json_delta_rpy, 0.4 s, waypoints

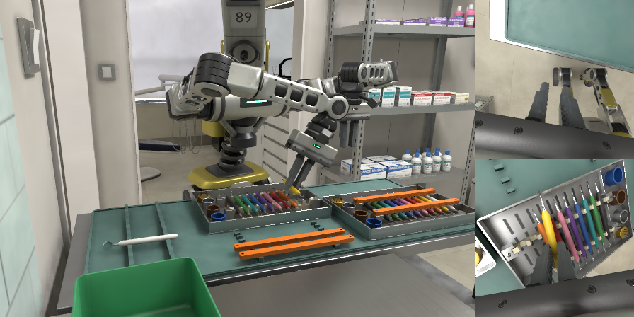R 423 -93 70, -10 -45 -89, -35 -82 45, 9. L 316 197 117, 0 0 -100, -21 -98 0, 19. Base. Camera 1096 -644 370, -83 49 -27, 50 86 0

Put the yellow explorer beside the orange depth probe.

{"right": {"position": {"x": -12.4, "y": 18.9, "z": -34.7}, "rotation": {"roll": -1.3, "pitch": 5.3, "yaw": 8.0}, "grip": 0.00}, "left": {"position": {"x": 0.0, "y": -0.1, "z": 0.2}}}
